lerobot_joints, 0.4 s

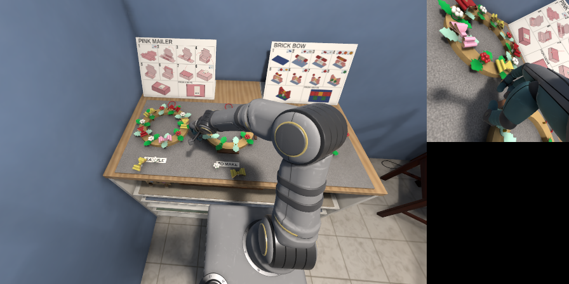R joints 0 24 35 114 -47 12 35, 454 264 916, 0 -1 -100, 81 59 0, 10, tips 15 24 90, 15 56 91, 5 36 62. Torso joints 541. Base. Camera 12 163 1503, 58 3 -81, 6 -100 0
{"j1.pos": -0.2, "j2.pos": 24.0, "j3.pos": 35.0, "j4.pos": 113.9, "j5.pos": -46.8, "j6.pos": 12.5, "j7.pos": 35.1, "grip.pos": 12, "thumb_x.pos": 14.8, "thumb_y.pos": 23.6, "thumb_z.pos": 90.1, "index_x.pos": 14.9, "index_y.pos": 55.8, "index_z.pos": 91.5, "middle_x.pos": 5.4, "middle_y.pos": 36.5, "middle_z.pos": 62.1, "t1.pos": 540.9, "forward.pos": 0.0, "left.pos": 0.0, "turn_left.pos": 0.0}

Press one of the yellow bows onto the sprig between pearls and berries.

{"j1.pos": -7.9, "j2.pos": 33.6, "j3.pos": 45.2, "j4.pos": 105.5, "j5.pos": -50.7, "j6.pos": 18.1, "j7.pos": 29.1, "grip.pos": 12, "thumb_x.pos": 14.9, "thumb_y.pos": 23.4, "thumb_z.pos": 90.1, "index_x.pos": 14.9, "index_y.pos": 55.4, "index_z.pos": 91.4, "middle_x.pos": 5.4, "middle_y.pos": 36.5, "middle_z.pos": 62.2, "t1.pos": 541.2, "forward.pos": 0.0, "left.pos": -0.2, "turn_left.pos": 0.0}
